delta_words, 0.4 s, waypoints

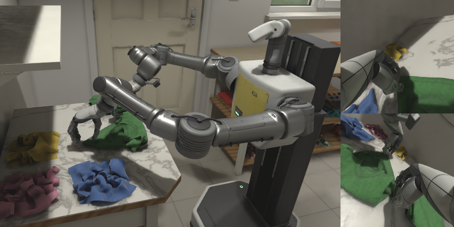R -165 621 1092, -8 100 -4, -90 -9 -43, 42, tips 14 22 134, 25 80 135, 7 80 135, -11 80 132. L -280 622 916, -8 100 -1, 99 9 15, 39, tips 14 -23 134, 25 -78 135, 6 -78 135, -11 -79 132. Base. Camera 1457, 2 49 87, 100 -5 0

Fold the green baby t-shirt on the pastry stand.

R left 1 down 19 away 1 open 1t500500500i500500500m500500500r500500500 L left 1 down 16 tipaway 0 close 1t500500500 B500500500
